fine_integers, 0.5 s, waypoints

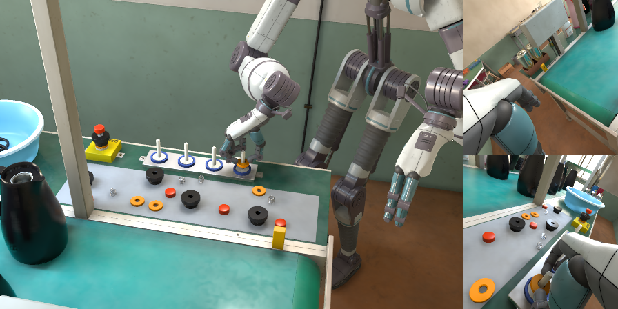R 527 6 38, 8 14 -99, 83 -55 -1, 15, tips 24 33 134, 26 81 136, 9 55 79. L 516 522 251, 0 0 -100, -94 -34 0, 119, tips 21 14 152, 30 -130 154, 6 -130 154. Base. Camera 1368 933 992, -53 -61 -59, -77 64 3
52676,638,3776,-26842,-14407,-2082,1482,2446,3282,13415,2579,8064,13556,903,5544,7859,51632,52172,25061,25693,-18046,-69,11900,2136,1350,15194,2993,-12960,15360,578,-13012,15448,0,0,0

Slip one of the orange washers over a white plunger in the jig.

52660,636,1941,-26837,-14410,-2112,1402,2456,3184,13404,2576,8087,13669,901,5546,7848,51648,52194,25056,25693,-18046,-67,11900,2134,1348,15195,2994,-12956,15361,578,-13006,15449,-1,-6,3
